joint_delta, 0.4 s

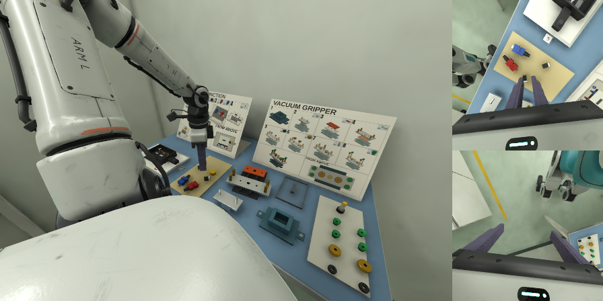R joints -1 130 27 114 -43 93 -144, 321 -311 256, 0 0 -100, 0 100 0, 128. L joints 7 146 -48 118 -39 47 137, 240 527 77, 0 1 -100, 36 93 1, 22. Torso joints 333. Base. Head 63 33. Camera 111 79 443, 38 75 -55, 89 -46 0

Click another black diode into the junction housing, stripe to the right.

R500499500501500499500500 L503456517522433483595501 B500500500
